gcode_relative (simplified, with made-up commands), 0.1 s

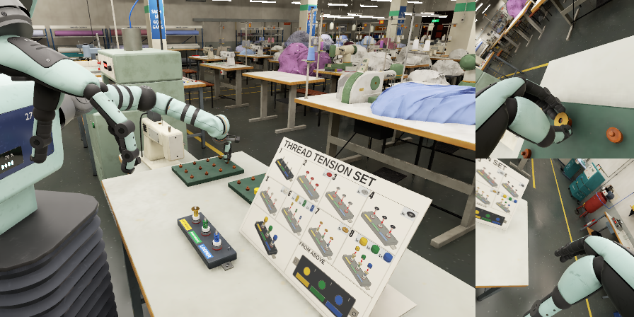R 468 -308 1225, 0 0 -100, 100 0 0, 81, tips 13 -10 103, 18 89 104, 3 90 105. L 424 660 839, 0 3 -100, -2 -100 -3, 17, tips 13 -24 104, 20 -52 105, 5 -54 105. Base. Camera 664 -575 1336, -14 92 -37, 99 15 -1

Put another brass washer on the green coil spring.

T2 G91 G1 X0.3 Y-1.3 Z9.5 A0.0 B0.0 C0.0 S1.9
